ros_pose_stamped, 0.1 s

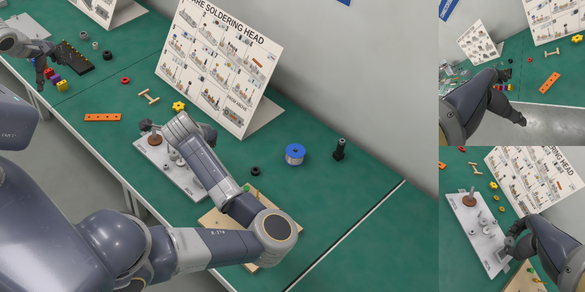R 515 -61 99, -1 -1 -100, 96 27 -1, 19, tips 15 29 124, 24 63 125, 6 63 125, -10 43 56, -22 41 51. L 477 397 193, 0 0 -100, -97 -26 0, 96, tips 15 12 123, 21 -106 124, 4 -106 125, -13 -107 122, -28 -104 102. Base. Camera -175 -587 1097, 56 37 -74, 54 -84 0
right_pose: {position: {x: 0.5151, y: -0.0613, z: 0.0990}, orientation: {x: -0.606, y: -0.795, z: 0.004, w: 0.000}}
right_gripper: {position: 0.0186}
right_thumb: {thumb_x: 0.0149, thumb_y: 0.0293, thumb_z: 0.1241}
right_index: {index_x: 0.0244, index_y: 0.0626, index_z: 0.1254}
right_middle: {middle_x: 0.0058, middle_y: 0.0633, middle_z: 0.1250}
right_ring: {ring_x: -0.0097, ring_y: 0.0430, ring_z: 0.0559}
right_little: {little_x: -0.0218, little_y: 0.0415, little_z: 0.0511}
left_pose: {position: {x: 0.4772, y: 0.3967, z: 0.1932}, orientation: {x: 0.793, y: -0.609, z: 0.002, w: 0.000}}
left_gripper: {position: 0.0960}
left_thumb: {thumb_x: 0.0151, thumb_y: 0.0120, thumb_z: 0.1231}
left_index: {index_x: 0.0211, index_y: -0.1057, index_z: 0.1242}
left_middle: {middle_x: 0.0040, middle_y: -0.1062, middle_z: 0.1253}
left_ring: {ring_x: -0.0125, ring_y: -0.1069, ring_z: 0.1215}
left_little: {little_x: -0.0281, little_y: -0.1044, little_z: 0.1022}
base: {forward: 0.0000, left: 0.0000, turn_left: 0.000}

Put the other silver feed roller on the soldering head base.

right_pose: {position: {x: 0.5234, y: -0.0160, z: 0.0928}, orientation: {x: -0.679, y: -0.734, z: 0.001, w: -0.001}}
right_gripper: {position: 0.0042}
right_thumb: {thumb_x: 0.0167, thumb_y: 0.0415, thumb_z: 0.1209}
right_index: {index_x: 0.0231, index_y: 0.0556, index_z: 0.1233}
right_middle: {middle_x: 0.0057, middle_y: 0.0580, middle_z: 0.1230}
right_ring: {ring_x: -0.0102, ring_y: 0.0426, ring_z: 0.0560}
right_little: {little_x: -0.0211, little_y: 0.0407, little_z: 0.0517}
left_pose: {position: {x: 0.4770, y: 0.3973, z: 0.1930}, orientation: {x: 0.793, y: -0.609, z: 0.002, w: 0.000}}
base: {forward: -0.0001, left: 0.0003, turn_left: 0.000}
